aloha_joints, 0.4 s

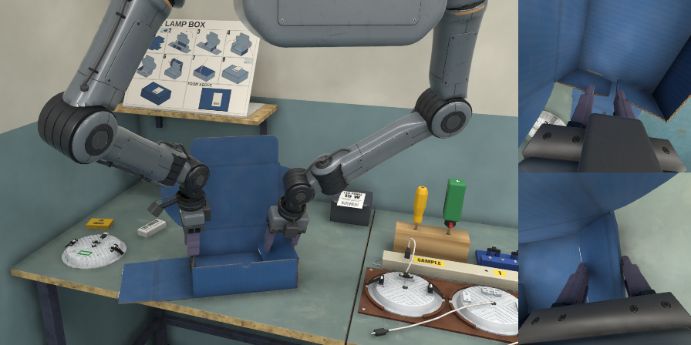R joints 16 17 -90 79 6 -55 -95, 259 20 59, 32 13 -94, 4 -99 -13, 53. L joints -20 34 -30 99 -17 -56 -26, 250 246 87, 16 2 -99, -98 -11 -16, 35. Torso joints 718. Base. Camera -809 268 687, 92 -17 -36, -17 -98 1
[-0.354, 0.590, -0.519, 1.732, -0.297, -0.978, -0.462, 0.37, 0.278, 0.290, -1.574, 1.380, 0.097, -0.955, -1.652, 0.57, 0.718, 0.000, 0.000, 0.000]

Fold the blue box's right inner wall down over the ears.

[-0.349, 0.585, -0.522, 1.714, -0.300, -0.971, -0.466, 0.38, 0.282, 0.133, -1.619, 1.158, 0.153, -1.119, -1.650, 0.36, 0.717, 0.000, 0.000, 0.000]
